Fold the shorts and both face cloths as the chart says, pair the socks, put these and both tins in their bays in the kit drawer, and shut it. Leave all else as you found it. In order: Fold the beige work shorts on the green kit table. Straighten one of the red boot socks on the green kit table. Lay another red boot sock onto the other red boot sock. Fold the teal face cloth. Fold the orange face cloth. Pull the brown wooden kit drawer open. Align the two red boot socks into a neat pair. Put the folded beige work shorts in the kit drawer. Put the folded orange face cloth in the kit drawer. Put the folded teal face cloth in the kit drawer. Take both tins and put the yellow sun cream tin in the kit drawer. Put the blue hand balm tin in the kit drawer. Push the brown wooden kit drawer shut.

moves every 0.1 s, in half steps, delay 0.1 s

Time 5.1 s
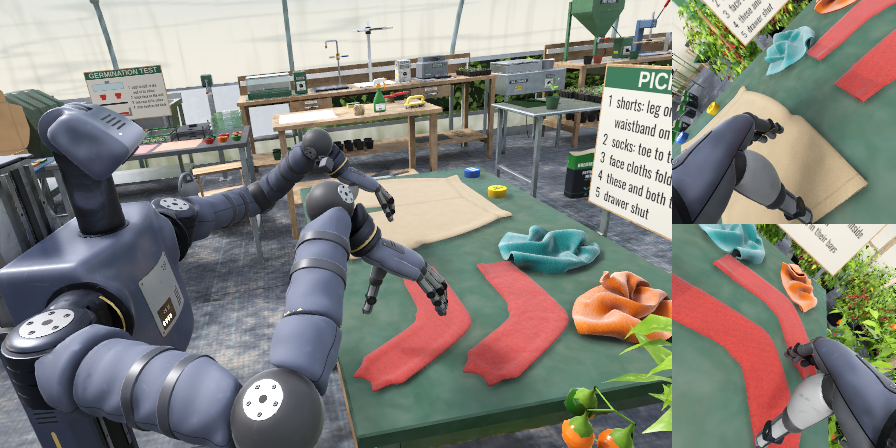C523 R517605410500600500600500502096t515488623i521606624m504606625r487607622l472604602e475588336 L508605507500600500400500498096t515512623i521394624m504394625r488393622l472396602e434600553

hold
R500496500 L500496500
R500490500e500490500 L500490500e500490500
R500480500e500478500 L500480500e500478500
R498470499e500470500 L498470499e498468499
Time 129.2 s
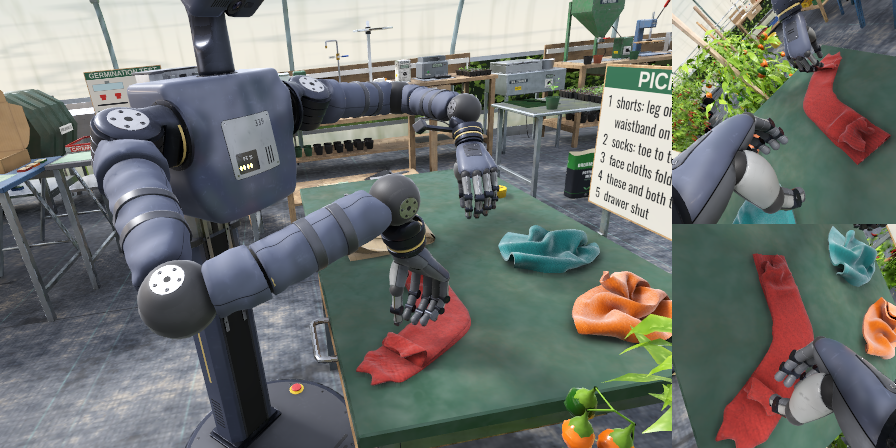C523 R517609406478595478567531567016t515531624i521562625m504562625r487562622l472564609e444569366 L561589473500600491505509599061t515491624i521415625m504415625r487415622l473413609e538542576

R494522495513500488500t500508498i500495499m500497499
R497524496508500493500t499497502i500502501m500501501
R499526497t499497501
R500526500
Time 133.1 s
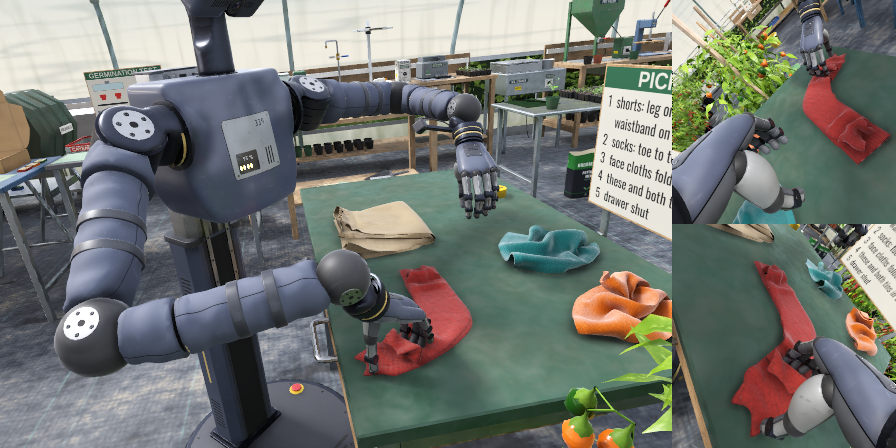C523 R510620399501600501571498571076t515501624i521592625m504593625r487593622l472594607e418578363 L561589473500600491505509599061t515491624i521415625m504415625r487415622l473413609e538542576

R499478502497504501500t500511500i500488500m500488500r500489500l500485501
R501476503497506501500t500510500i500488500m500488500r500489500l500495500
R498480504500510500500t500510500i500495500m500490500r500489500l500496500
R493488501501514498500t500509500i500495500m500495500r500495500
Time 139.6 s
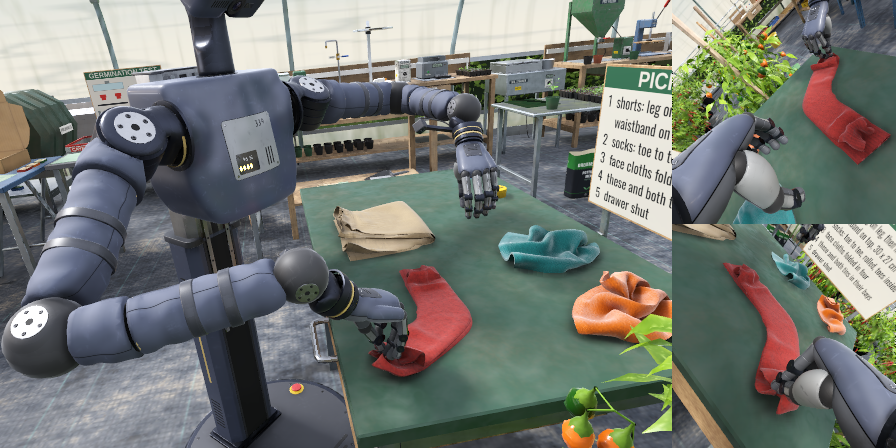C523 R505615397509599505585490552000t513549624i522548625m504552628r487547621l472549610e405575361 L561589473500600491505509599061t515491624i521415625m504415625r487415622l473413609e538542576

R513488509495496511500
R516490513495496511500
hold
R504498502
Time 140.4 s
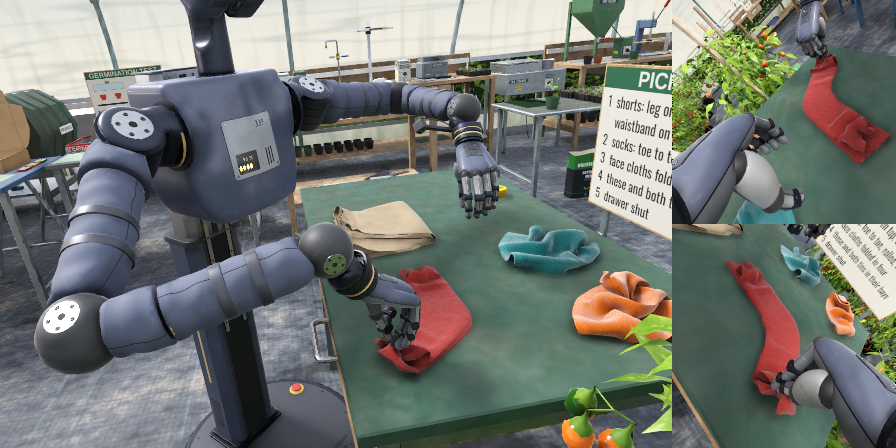C523 R509612398500600500584500555000t513549624i522548625m504552628r487547621l472549610e415575361 L561589473500600491505509599061t515491624i521415625m504415625r487415622l473413609e538542576

R507496504495498506500
R510494507492498512500
R515492510490498515500
R518494513488496519500
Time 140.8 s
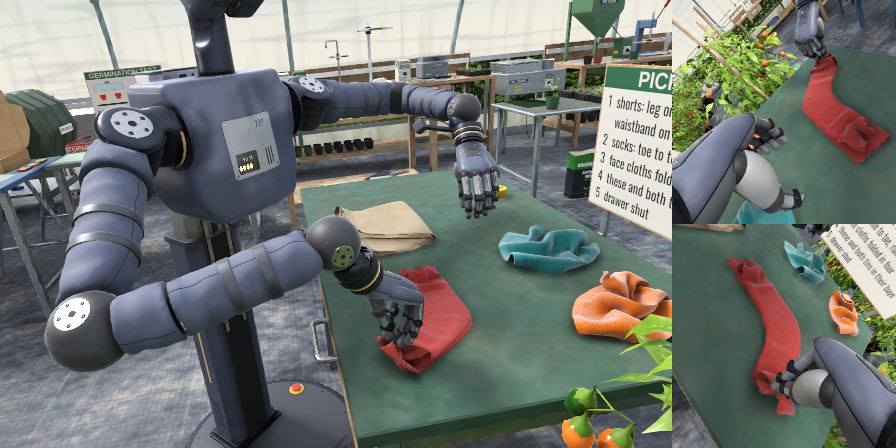C523 R510611399496600497583505555000t513549624i522548625m504552628r487547621l472549610e419574361 L561589473500600491505509599061t515491624i521415625m504415625r487415622l473413609e538542576

R521494515485494521500
R523496516485494521500
R522498518485496521500
R522502518485496521500
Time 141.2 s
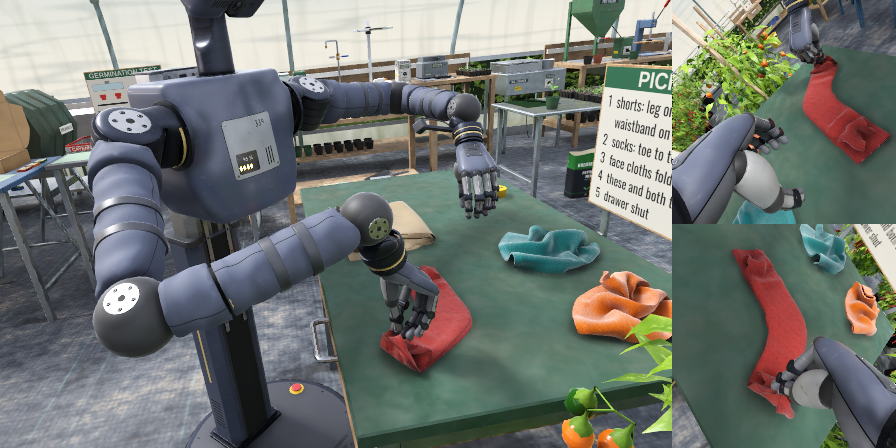C523 R514610402481597486579523557000t513549624i522548625m504552628r487547621l472549610e434571363 L561589473500600491505509599061t515491624i521415625m504415625r487415622l473413609e538542576

R522504518483494521500
R522506518483494521500
R522508518483494521500
R521510520483494521500
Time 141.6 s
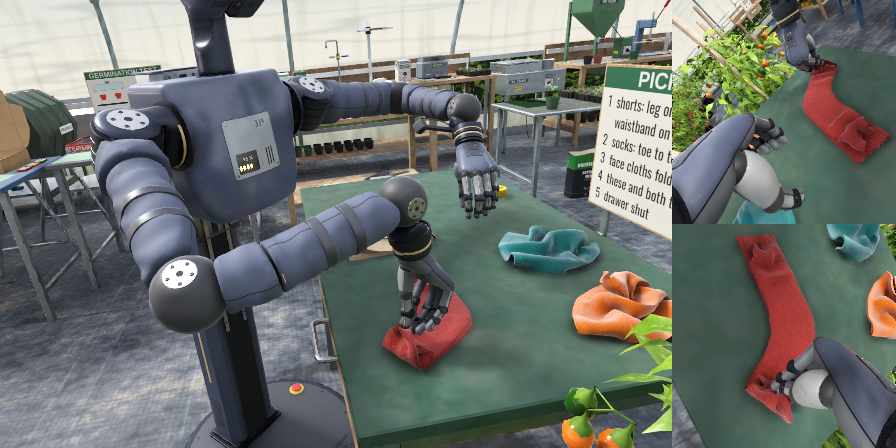C523 R518611405466590473571543556000t513549624i522548625m504552628r487547621l472549610e449568369 L561589473500600491505509599061t515491624i521415625m504415625r487415622l473413609e538542576

R520510519483494521500
R519512516484496519500
R519516516484496519500
R517516515484496519500
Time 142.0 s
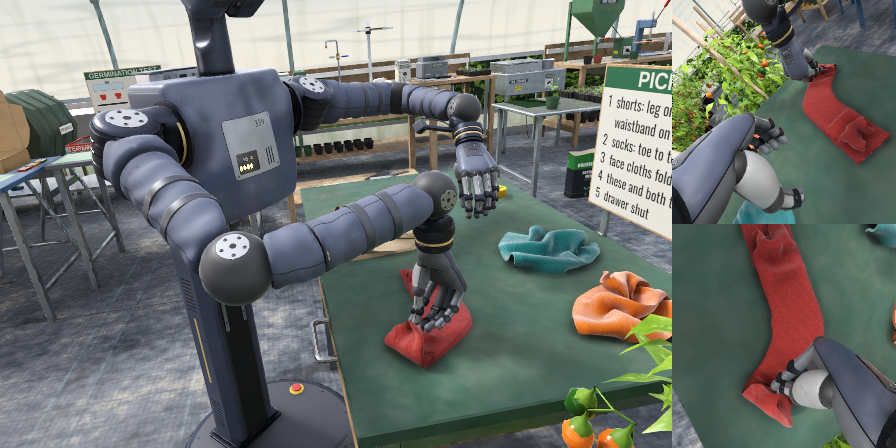C523 R522613409454580461561560551000t513549624i522548625m504552628r487547621l472549610e462565377 L561589473500600491505509599061t515491624i521415625m504415625r487415622l473413609e538542576

R515516514484496519500
R512514513486498515500
R507512508490498511500
R504508504495498506500
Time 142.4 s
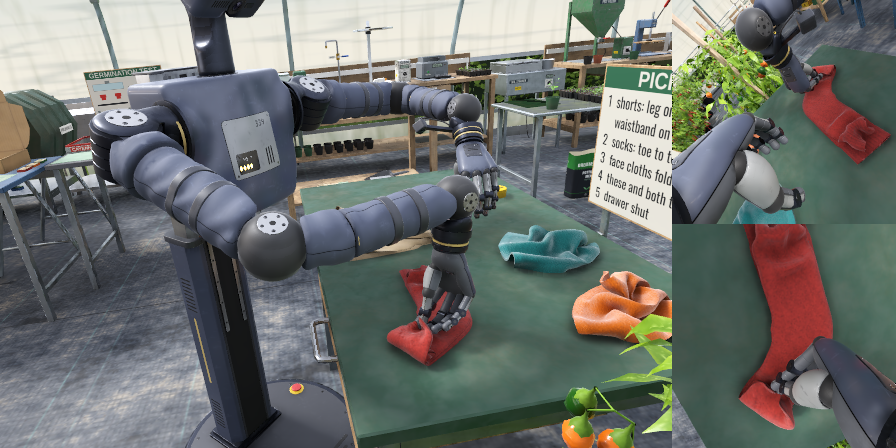C523 R525616411445567451550574545000t513549624i522548625m504552628r487547621l472549610e471563387 L561589473500600491505509599061t515491624i521415625m504415625r487415622l473413609e538542576

hold
hold
hold
R498500499t507531483i497482491m501487492r500502501l500502500
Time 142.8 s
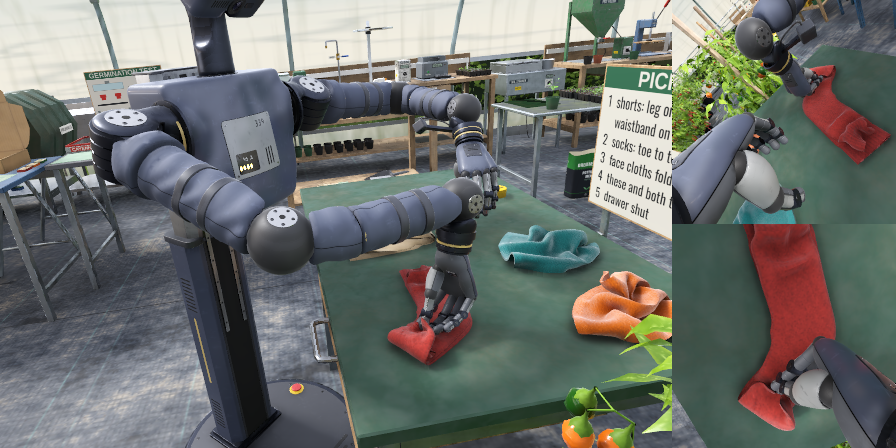C523 R526617412443564449548576543000t513549624i522548625m504552628r487547621l472549610e473563390 L561589473500600491505509599061t515491624i521415625m504415625r487415622l473413609e538542576

R498498499501500498500t504510494i499498498m500500497r500509501l499509501
R497496496502500496500t504486500i501515501m501513498r500521502l499519501
R497496496504500497500t503473502i501523502m501517500r500519500l500520500
R498496499t503474503i500518501m500512500r501510499
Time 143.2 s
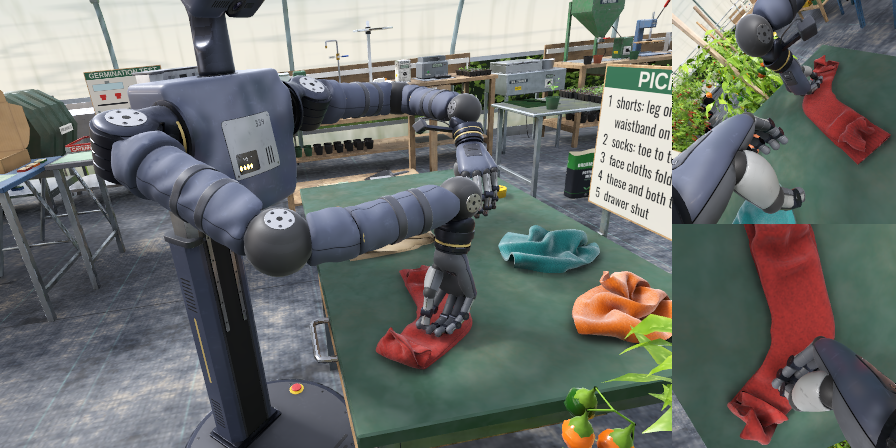C523 R526616411444566449549575544000t512547622i522554625m503558625r487562623l471562611e472563389 L561589473500600491505509599061t515491624i521415625m504415625r487415622l473413609e538542576

R498496499501500498500t501483502i499511500m501509500r500506499l502506499
R498496499501500498500t500494500l501503499
Rr500503500
R500500500m501502500
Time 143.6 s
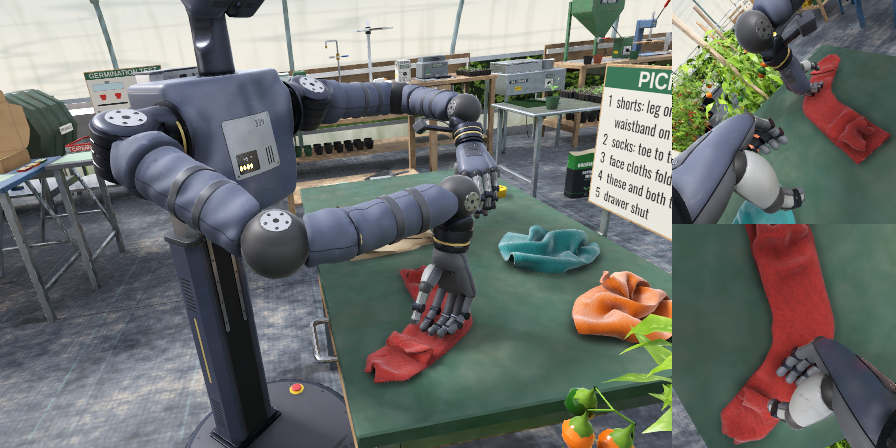C523 R525616411445567450550574545031t515524624i521570626m504569625r487571622l473572609e472563388 L561589473500600491505509599061t515491624i521415625m504415625r487415622l473413609e538542576

hold
R502500501m501502500
R504496504504500497500
R509490509506500492500m500502500
R513486513512500486500
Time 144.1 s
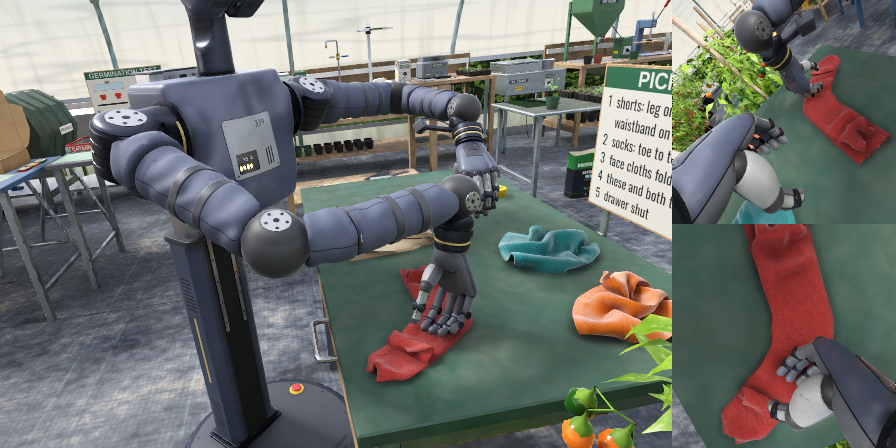C523 R526615412445568451550573546032t515524624i521571626m505571625r487571622l473573609e472563388 L561589473500600491505509599061t515491624i521415625m504415625r487415622l473413609e538542576

R513482513515500483500m499499500
R506480505518500482500e477500470
R499480497519500480500
R496480494518500478500
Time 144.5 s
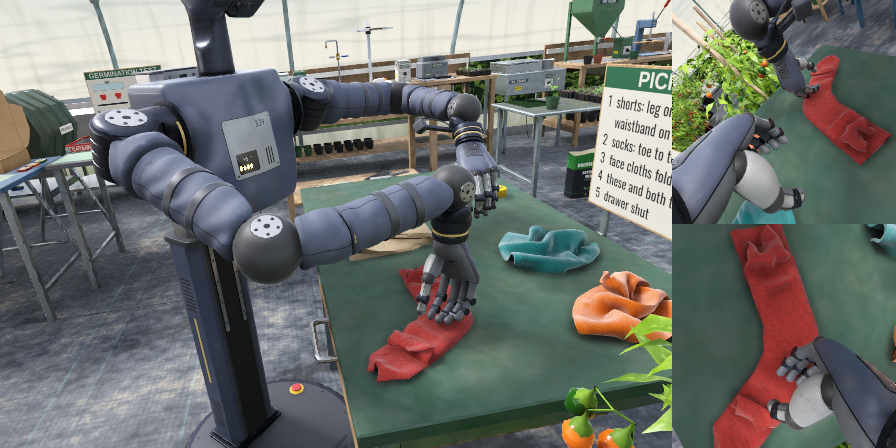C523 R529612415454579459558562553032t515524624i521571626m504571625r487571622l473573609e469563384 L561589473500600491505509599061t515491624i521415625m504415625r487415622l473413609e538542576

R495484493520500479500
R493488492519500480500
R493492492519500480500
R494494490520502479500
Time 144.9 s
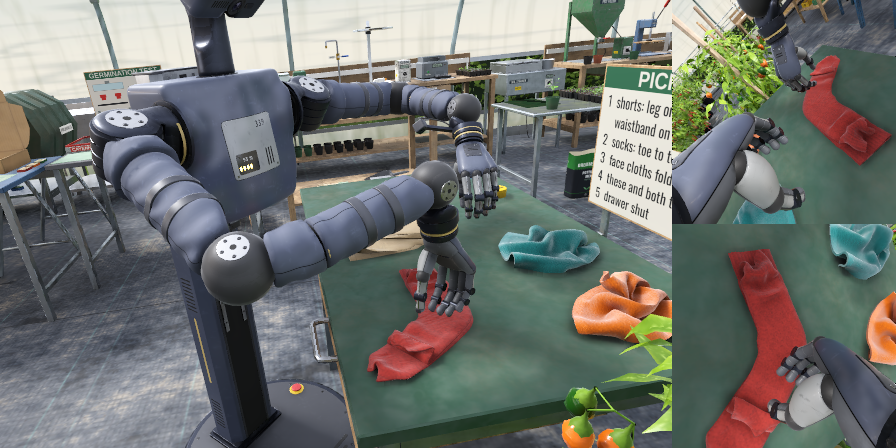C523 R528609414468590471567543561032t515524624i521571626m504570625r487571622l473573609e460566376 L561589473500600491505509599061t515491624i521415625m504415625r487415622l473413609e538542576

R490498488520502479500
R486500484519500480500
R484500483519500480500
R481502479518500478500
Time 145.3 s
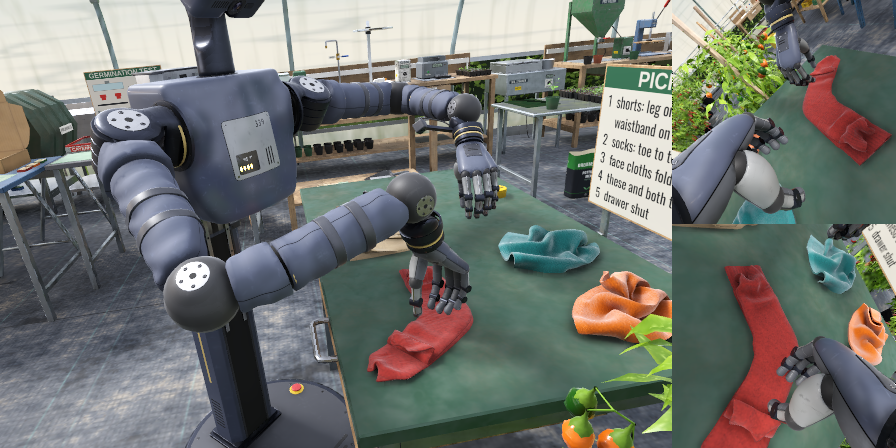C523 R527609411483597485572523565032t515524624i521571626m504570625r487571622l473573609e448571370 L561589473500600491505509599061t515491624i521415625m504415625r487415622l473413609e538542576

R480502477517500479500
R479502476518500482500
R480504477518500482500
R484506483513500487500
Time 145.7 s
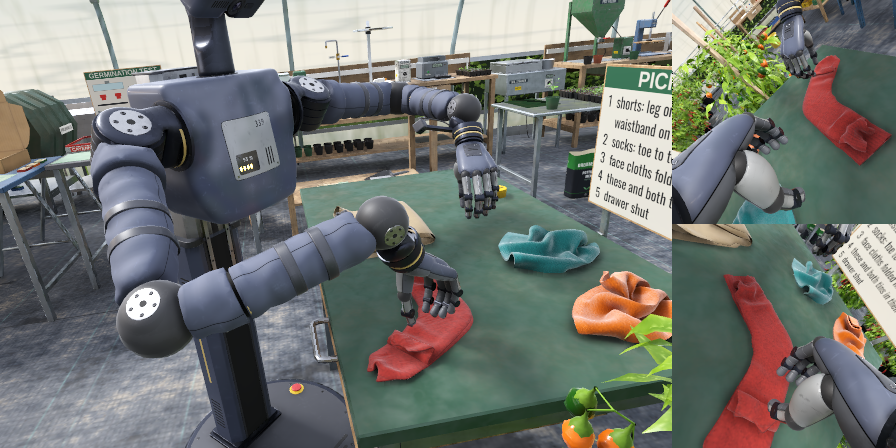C523 R523609407499600499574502567032t515524624i521571626m504570625r487571622l473573609e434576366 L561589473500600491505509599061t515491624i521415625m504415625r487415622l473413609e538542576

R488504487507500490500
hold
R498500499
R500500500
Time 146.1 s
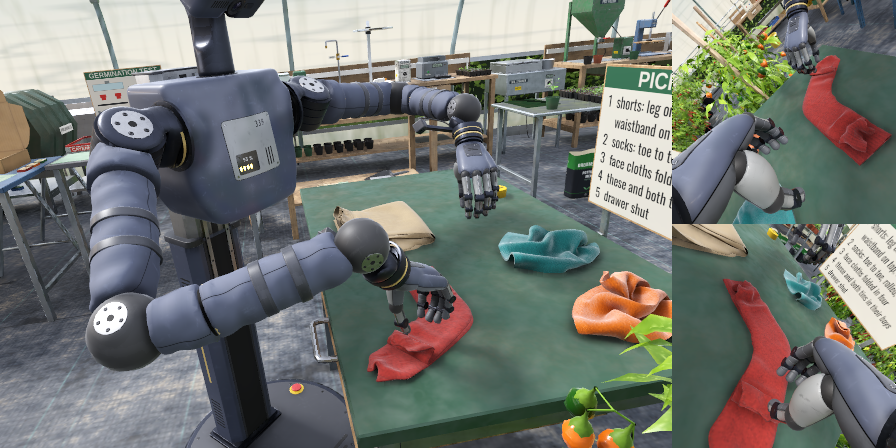C523 R521610404507600505574491567032t515524624i521571626m504570625r487571622l473573609e426578365 L561589473500600491505509599061t515491624i521415625m504415625r487415622l473413609e538542576

hold
Rt500495500i500504500m500504500r500504500l500504500
R497500501498500504500t500492500i500508500m500508500r500508500l500508500
R494500504494502508500
R493500505489502513500
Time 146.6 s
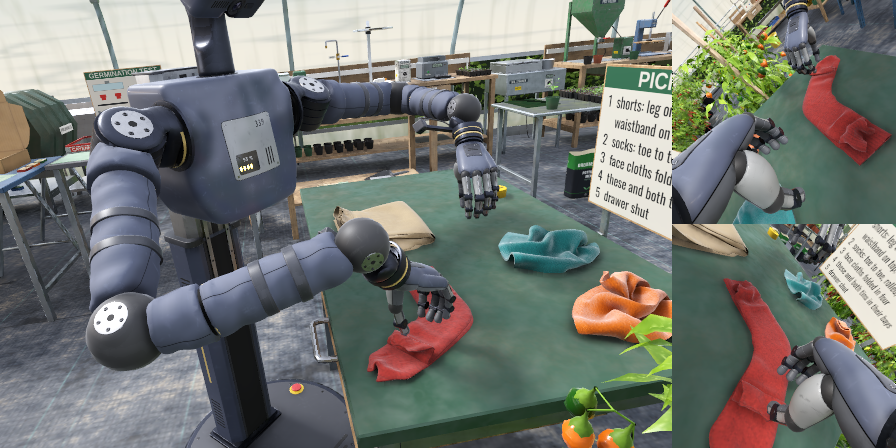C523 R521610404506600505574493567040t515520624i521574626m504574625r487575622l472577609e427578365 L561589473500600491505509599061t515491624i521415625m504415625r487415622l473413609e538542576

R492500507487504516500
R490502506483504521500
R491504504482504522500
R496506504482504522500
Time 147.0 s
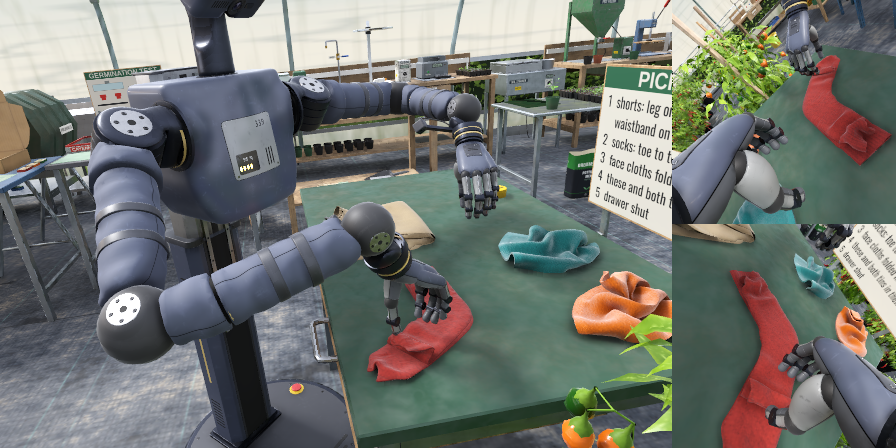C523 R518610405494600495576508565047t515516624i521578626m504578625r487579622l472581609e432575364 L561589473500600491505509599061t515491624i521415625m504415625r487415622l473413609e538542576

R498506504482504522500
R501510503480502521500
R501514503483500521500
R501518503484500519500
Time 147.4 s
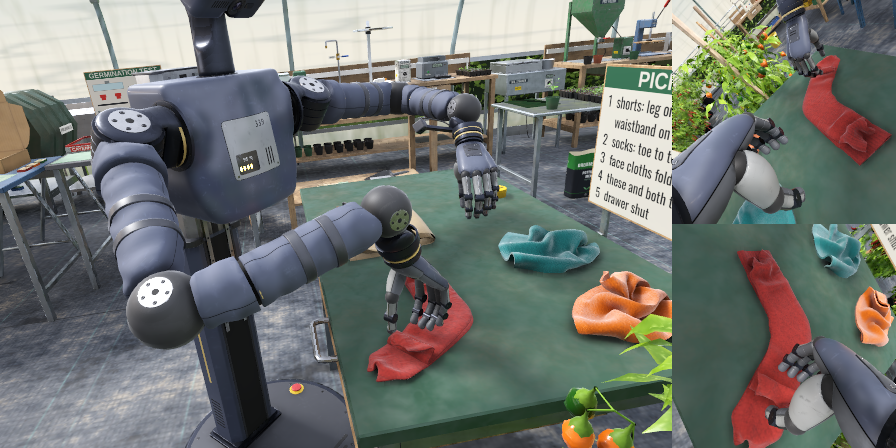C523 R517612406477595481574530560048t515516624i521579626m504578625r487579622l472581609e441572366 L561589473500600491505509599061t515491624i521415625m504415625r487415622l473413609e538542576

R500518500485500517500
R496518498489500513500
R496516496495500506500
R496510498498500504500
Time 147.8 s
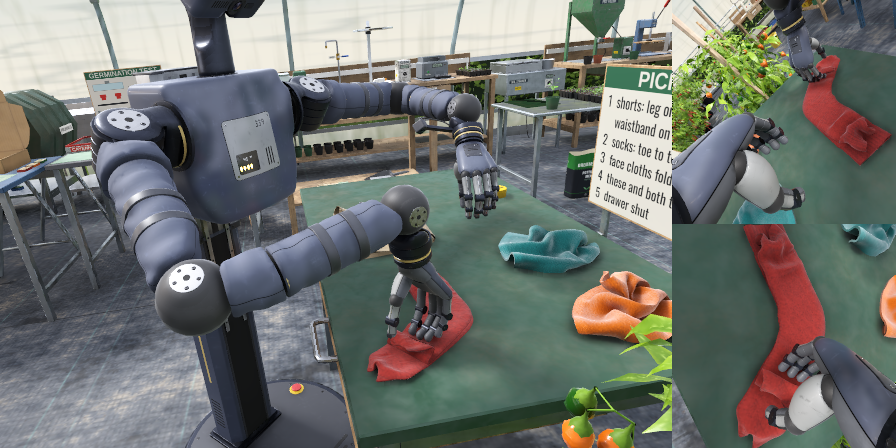C523 R516615405465589471569545556048t515516624i521579626m504578625r487579622l472581609e448570369 L561589473500600491505509599061t515491624i521415625m504415625r487415622l473413609e538542576

R498502499
hold
R500500500
hold
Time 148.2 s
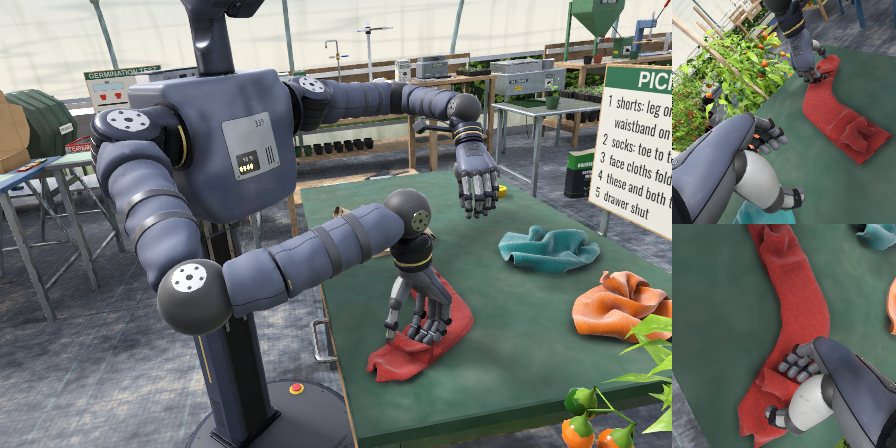C523 R516616405463588471569547555048t515516624i521578626m504578625r487579622l472581609e448571370 L561589473500600491505509599061t515491624i521415625m504415625r487415622l473413609e538542576

hold
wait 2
R496500498
R494500495
R488500492
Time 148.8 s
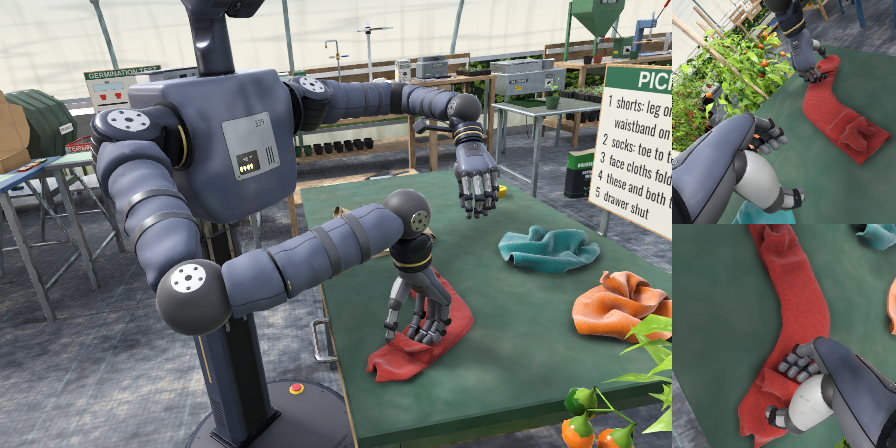C523 R516617405463588471569547555048t515516624i521578626m504578625r487579622l472581609e448571369 L561589473500600491505509599061t515491624i521415625m504415625r487415622l473413609e538542576

R486500488
R484500487501500498500e482494487
R484498487
R484494487502500496500i499500499
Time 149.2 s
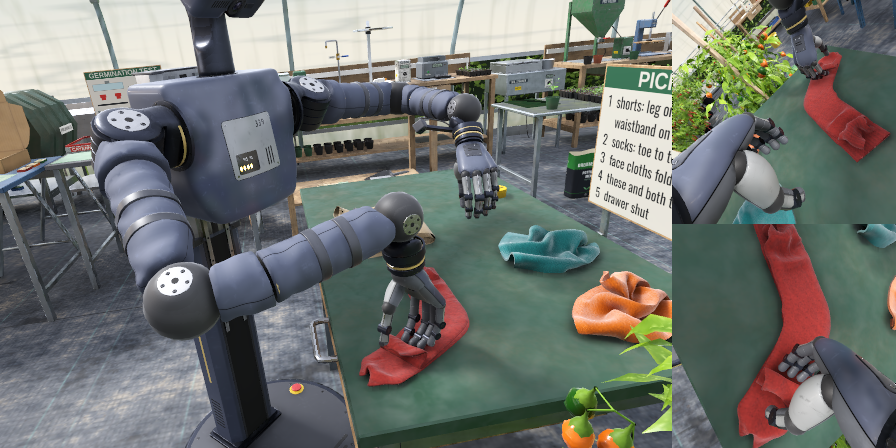C523 R513617402464589471569546556048t515516624i521579626m504578625r487579622l472581609e445570367 L561589473500600491505509599061t515491624i521415625m504415625r487415622l473413609e538542576

R484492487504500496500
R483492485505500494500
R483492485506500492500
R482496487506500492500
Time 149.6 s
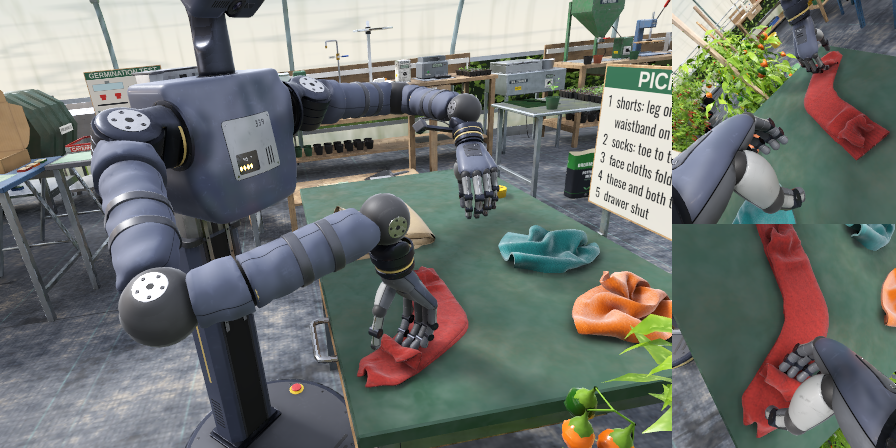C523 R509615399468591474571541557048t515516624i520578625m504578625r487579622l472581609e439570364 L561589473500600491505509599061t515491624i521415625m504415625r487415622l473413609e538542576

R482498487506500492500i501500501
R482502487506500492500
R482504487505500494500
R483506485505500494500
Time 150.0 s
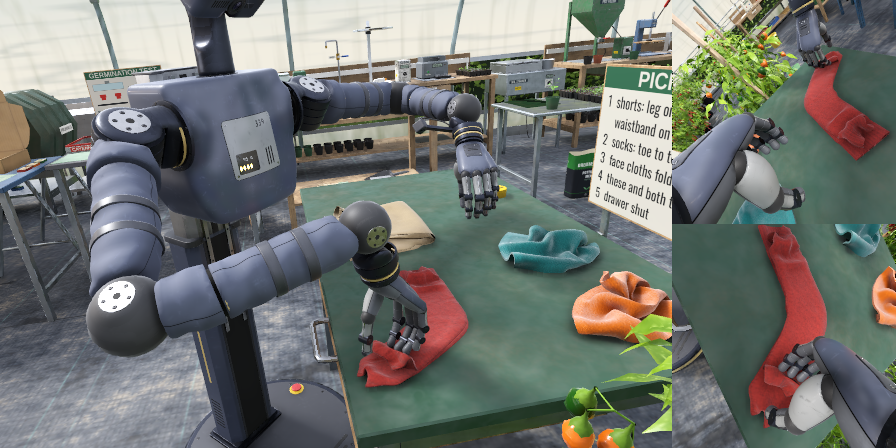C523 R506615396474594478573534559048t515516624i521579626m504578625r487579622l472581609e431571361 L561589473500600491505509599061t515491624i521415625m504415625r487415622l473413609e538542576

R482506487505500494500
R484508487504500496500
R484508487504500497500
R484506487504500497500
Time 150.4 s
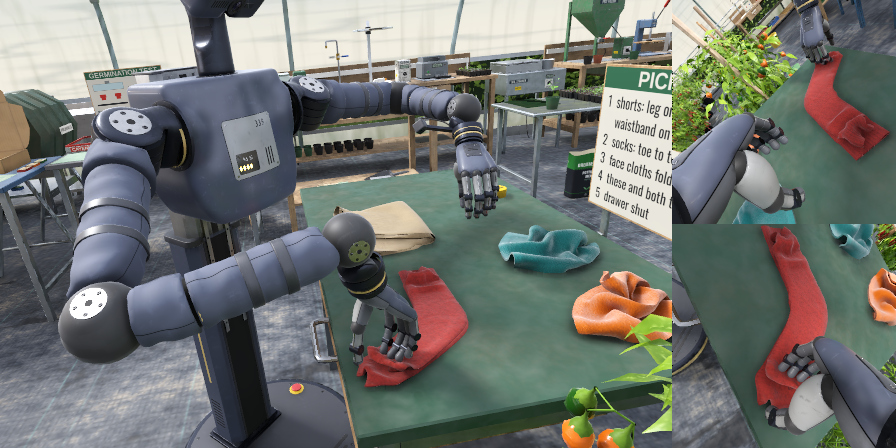C523 R502617394478596482574529560048t515516624i521579626m504578625r487579622l472581609e423571360 L561589473500600491505509599061t515491624i521415625m504415625r487415622l473413609e538542576

R482502487
R482502487
R484502487
R485498486
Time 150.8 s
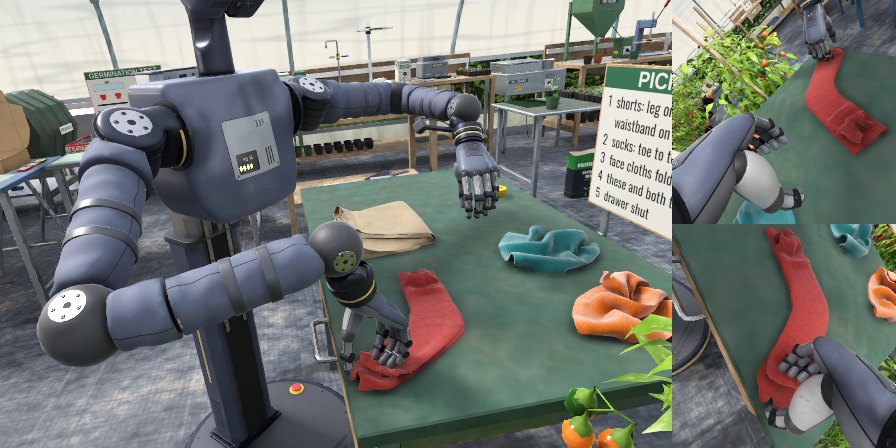C523 R498617391479596483575527560048t515516624i521579626m504578625r487579622l472581609e418571359 L561589473500600491505509599061t515491624i521415625m504415625r487415622l473413609e538542576

R487494489
R488488492
R490484493
R494486495
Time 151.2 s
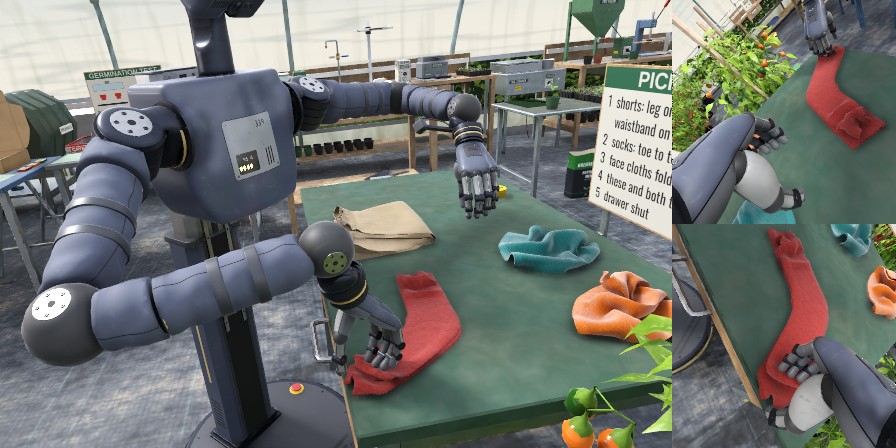C523 R496615389479596483575528561048t515516624i521579626m504578625r487579622l472581609e415569358 L561589473500600491505509599061t515491624i521415625m504415625r487415622l473413609e538542576

R497490496
R498494499
hold
hold
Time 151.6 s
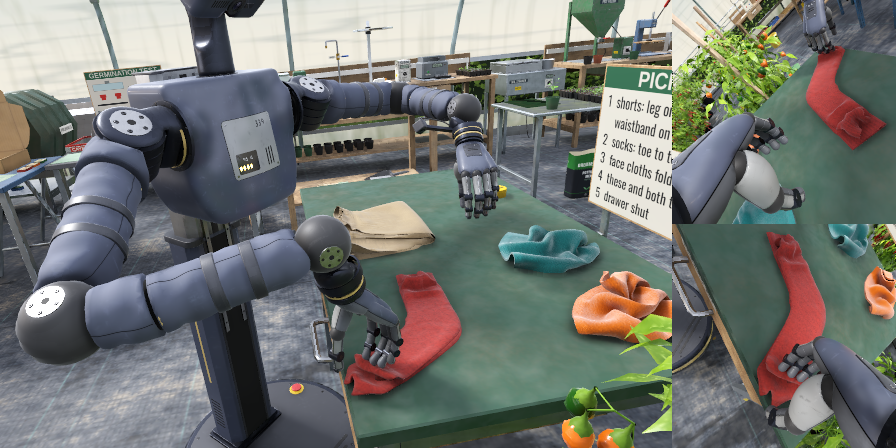C523 R495614388479596483575528560048t515516624i521579626m504578625r487579622l472581609e414568357 L561589473500600491505509599061t515491624i521415625m504415625r487415622l473413609e538542576

R497496496501500498500 L496502487500504500500t500501500m500499500r500499500l500499500
R495494493502502496500 L490506470500508500500
R489490490502504496500 L484508452503510499500e529518461
R487486487504504496500 L478510437503514499500
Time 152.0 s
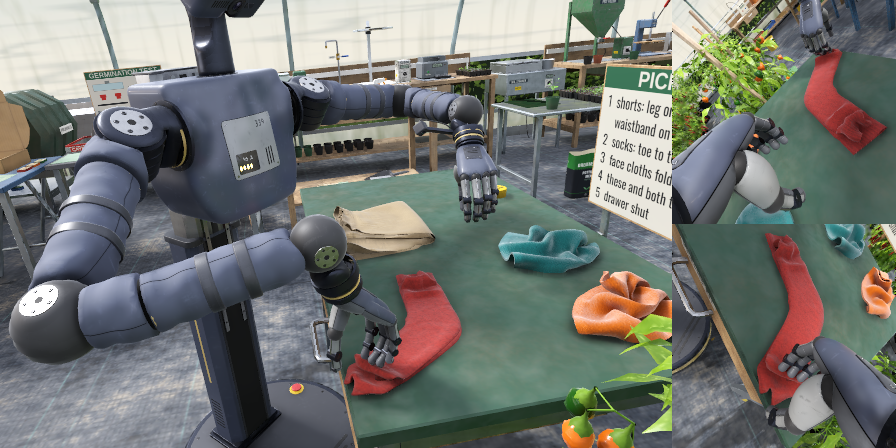C523 R494613387480597484576526560048t515516624i521579626m504578625r487579622l472581609e412568357 L559590469499600492509508599062t515492624i521415625m504415625r487414622l473412609e540544573

R484486483505506494500 L471510428503518499500
R482486482505506494500 L466512425503518499500
R481484479503506495500 L465512427503518499500
R479484479503506495500 L462514429503520499500
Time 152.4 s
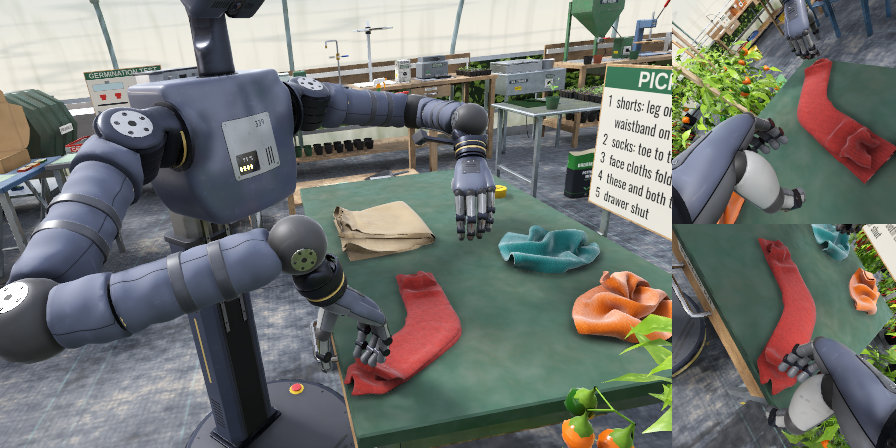C523 R491609383484598488579520557048t515516624i521579626m504578625r487579622l472581609e406566356 L553593453499600494522506597062t515492624i521415625m504415625r487414622l473412609e548550559

R479484480505504494500 L461516431503520499500
R479484480505504494500 L458514432503518499500
R478486478505506494500 L455514433501518498500
R477486475505506494500 L454516436501518498500
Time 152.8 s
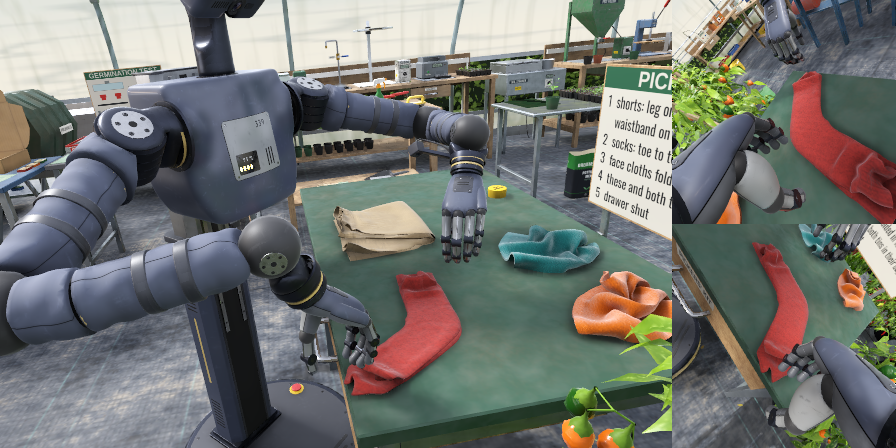C523 R486606379488599492582515555048t515516624i521579626m504578625r487579622l472581609e397563355 L544596438499600497536503593062t515492624i521415625m504415625r487414622l473412609e553556542

R477486475504508491500 L452516440501518498500e506510429
R475488474504508491500 L448514443501518498500
R473488473504506491500 L443514444500518500500
R471488472504506491500 L440516445500518500500
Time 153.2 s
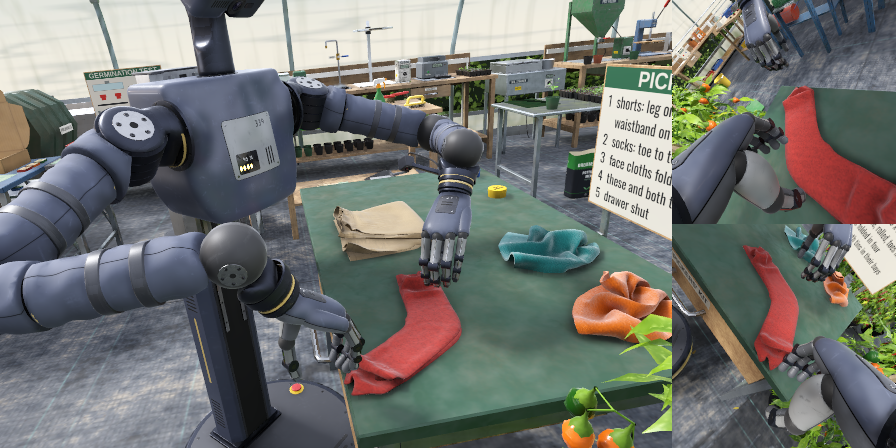C523 R481603373494600496586507551048t515516624i521579626m504578625r487579622l472581609e387558356 L533599424499600498549502587062t515492624i521415625m504415625r487414622l473412609e555559525

R472488470506508492500 L440518445501518498500
R471488470505508494500 L437518446503518499500
R471488470504506493500 L437518446503516499500
R471488470504506491500 L440516445501516498500
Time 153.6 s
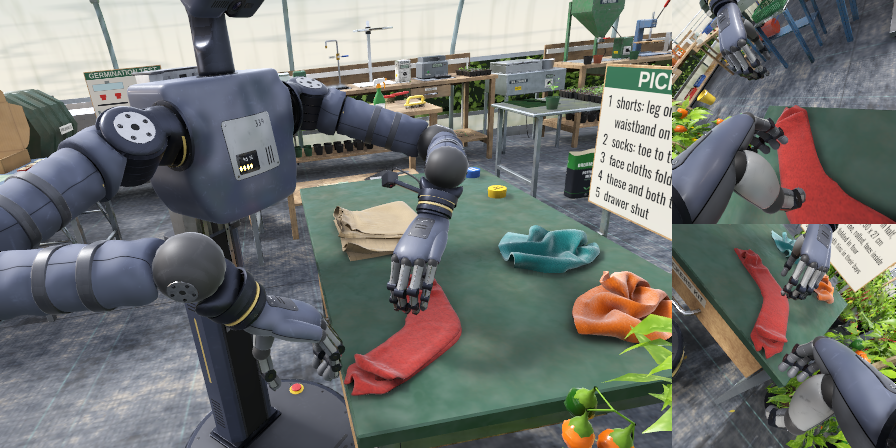C523 R475600367500600500589500546048t515516624i521579626m504578625r487579622l472581609e377552357 L519603412499600500561500580062t515492624i521415625m504415625r487414622l473412609e552563509

R470486467504508491500 L439516443501514498500e477504426
R466486465504510491500 L437516439501512498500e471502423
R466488465504512491500 L435518438501510498500e464506424
R467488463504512491500 L436520441501510498500e461504427
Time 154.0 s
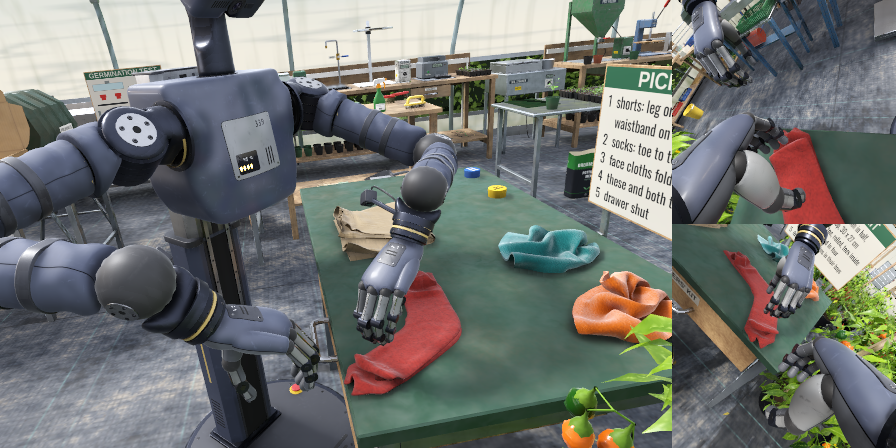C523 R468598360507600503591493540048t515516624i521579626m504578625r487579622l472581609e368543360 L506607399501600501568498573062t515492624i521415625m504415625r487414622l473412609e547564492

R471488468504510491500 L449524454501510498500
R475492474502510492500 L465526467501508498500
R484496483 L480530481502504496500
R490496493 L490530493
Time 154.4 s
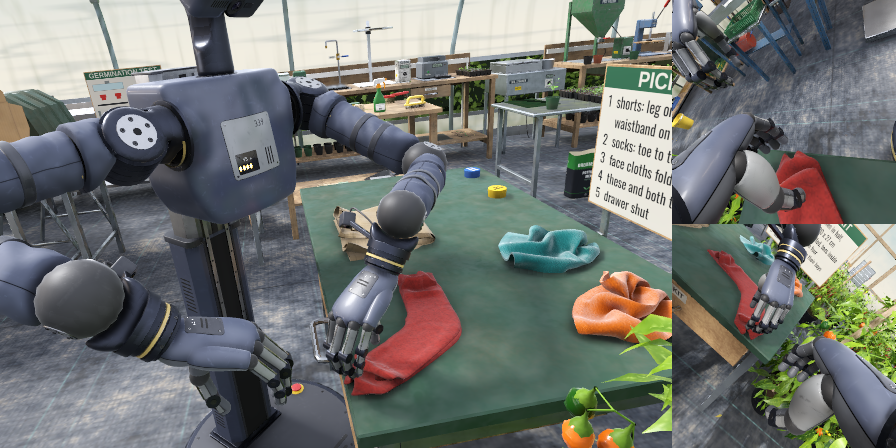C523 R463595353513599504594486532048t515516624i521579626m504578625r487579622l472581609e362533364 L496613390503600503573496568062t515492624i521415625m504415625r487414622l473412609e539565479

R496498498 L496518498501500498500
R500500500502500501500 L500506500
R500500500
hold
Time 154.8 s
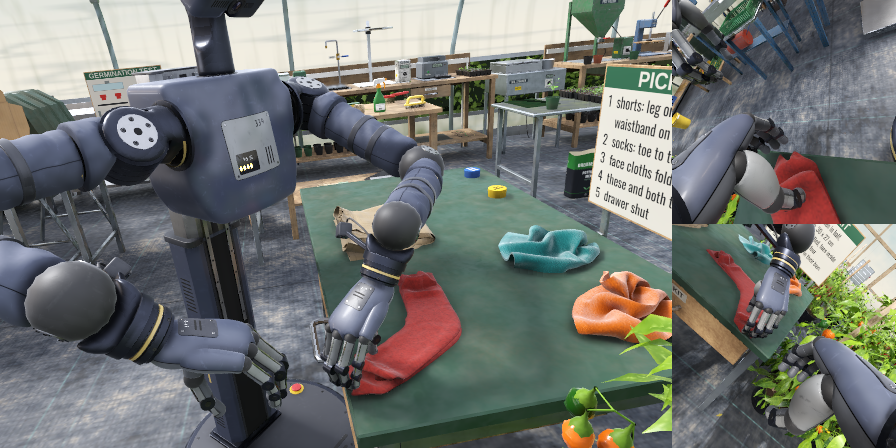C523 R462595352513599505594486532048t515516624i521579626m504578625r487579622l472581609e361532364 L495616389504600504573494568062t515492624i521415625m504415625r487414622l473412609e537567477

hold
L500506500499500502500
L500512500
L502516501496500503500
L502516501
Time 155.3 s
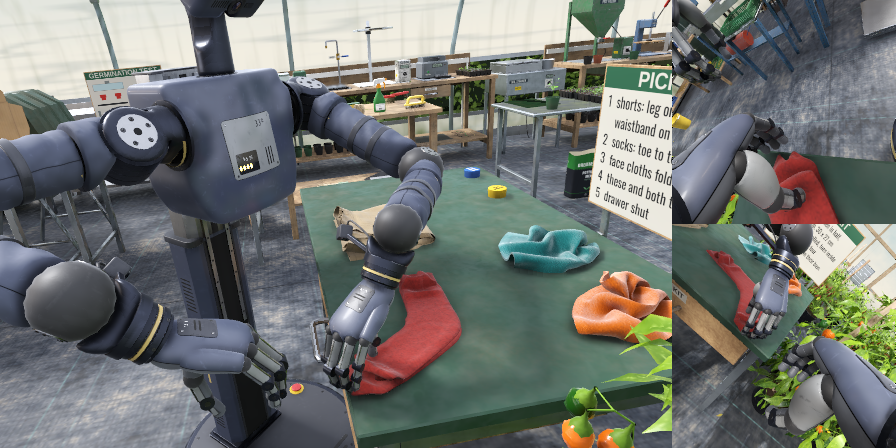C523 R462595352513599505594486532048t515516624i521579626m504578625r487579622l472581609e361532364 L495617389503600503573495568062t515492624i521415625m504415625r487414622l473412609e537568477

L502516501
L502514501499500502500
L500508500
hold
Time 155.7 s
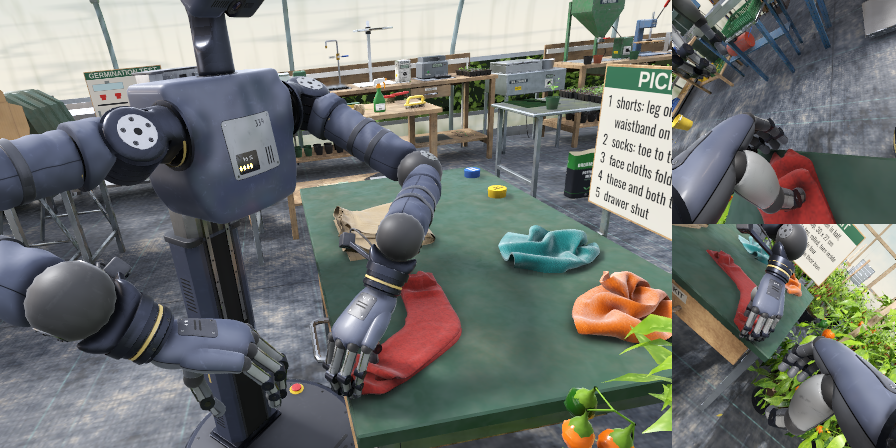C523 R462595352513599505594486532048t515516624i521579626m504578625r487579622l472581609e361532364 L495621389502600502573497568062t515492624i521415625m504415625r487414622l473412609e536570478

hold
Lt500499500
Lt500495500i500504500m500504500r500504500l500505500
L504502504t500494500i500505500m500505500r500505500l500506500
L508502506500500500500i500505500m500505500r500505500l500505500
L509502509501500498500t500495500i500505500m500505500r500505500l500505500
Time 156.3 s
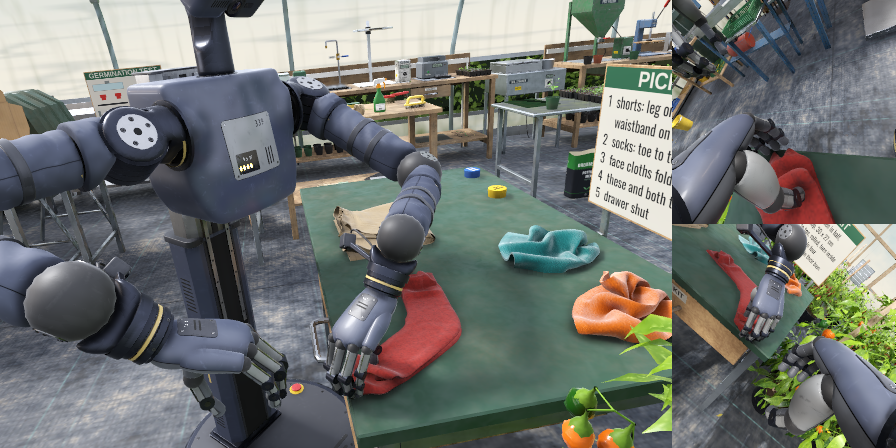C523 R462595352513599505594486532048t515516624i521579626m504578625r487579622l472581609e361532364 L496621389502600502573497568057t515490624i521418625m504418625r487417622l473417609e536570479

L509502509t500496500i500505500m500505500r500505500l500506500
L507502508503500499500t500496500i500505500m500505500r500505500l500506500
L508502506504500497500t500496500i500505500m500505500r500505500l500505500
L506502505t500496500i500505500m500505500r500505500l500505500
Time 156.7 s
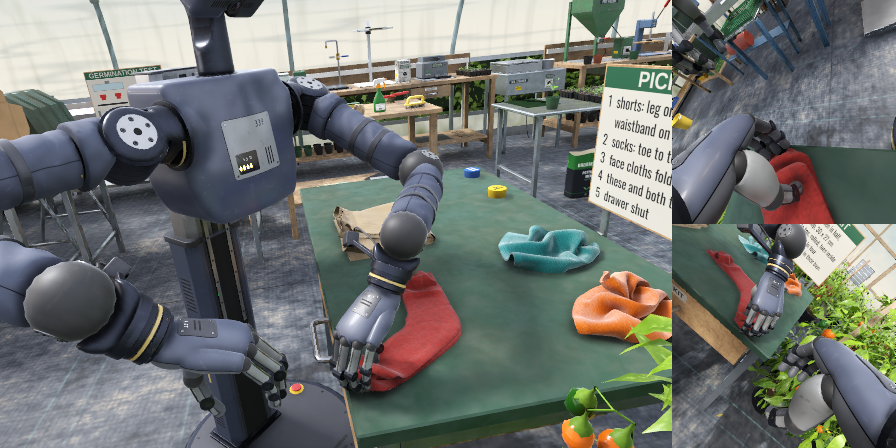C523 R462595352513599505594486532048t515516624i521579626m504578625r487579622l472581609e361532364 L497621391503600503573496568045t515483624i521424625m504424625r487423622l473424609e537570480

L506502505504500497500t500497500i500505500m500505500r500505500l500505500
L506502505504500497500t500497500i500505500m500505500r500505500l500505500
L504502504502500496500t500497500i500505500m500505500r500505500l500505500
L504502504502500496500t500497500i500506500m500505500r500505500l500505500
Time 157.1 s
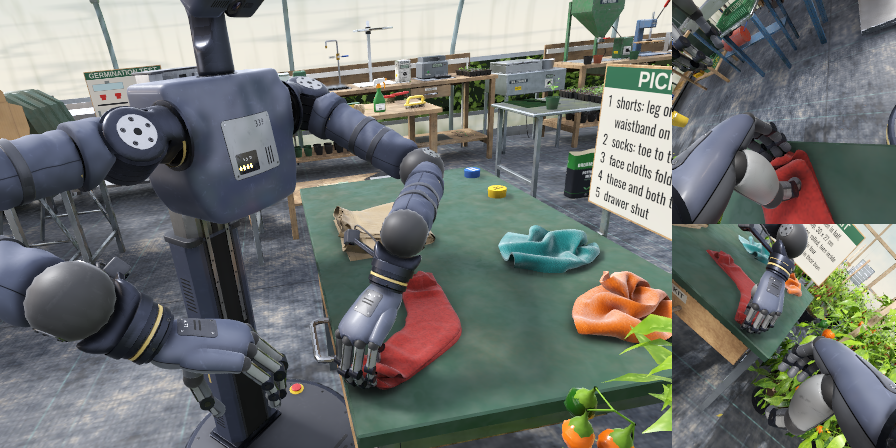C523 R462595352513599505594486532048t515516624i521579626m504578625r487579622l472581609e361532364 L499621392505600505573493568034t515479624i521429626m504430625r487430622l473430609e538569480

L506504505504500496500t500496500i500506500m500505500r500505500l500505500
L506504505i500506500m500505500r500505500l500505500
L504502504504500497500t500496500i500506500m500505500r500505500l500505500
L504502504504500496500t500496500i500506500m500505500r500505500l500505500
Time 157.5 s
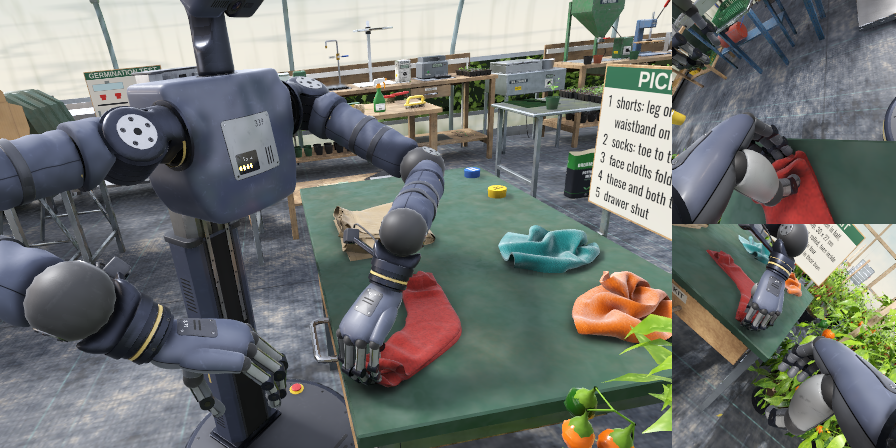C523 R462595352513599505594486532048t515516624i521579626m504578625r487579622l472581609e361532364 L499621393507600506573490568024t515475624i521436626m504436625r487436622l473436609e538568480

L505502503t500496501i500506500m500505500r500506500l500505500
L504502502502500496500t500496500i500506500m500505500r500506500l500505500
L503502504504500497500t500495500i500506500m500506500r500506500l500505500
L503502504504500496500t500494500i500506500m500506500r500506500l500505500
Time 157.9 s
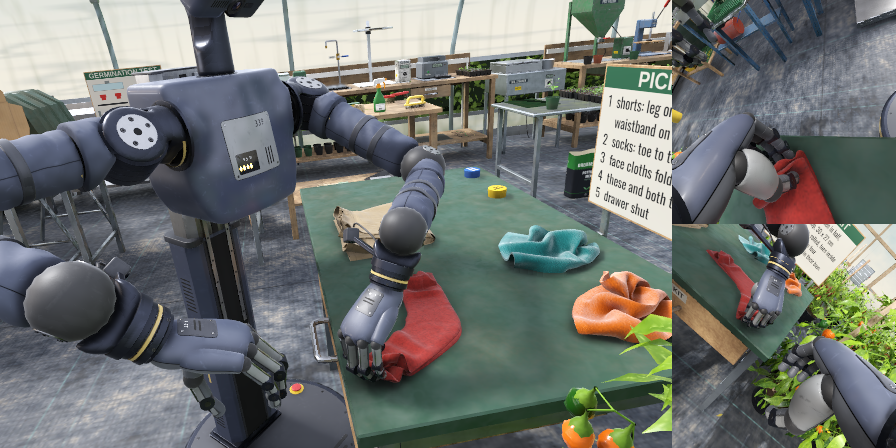C523 R462595352513599505594486532048t515516624i521579626m504578625r487579622l472581609e361532364 L500621394509599509573487568013t515471625i521443626m504443626r487443622l473443609e538567479

Lt500494500i500507499m500506500r500506500l500505500
L502502501502500496500t500493499i500508498m500506499r500506500l500505500
L500502500502500496500t500492499i500506498m500506499r500505499l500504500
Lt501491497m500502498
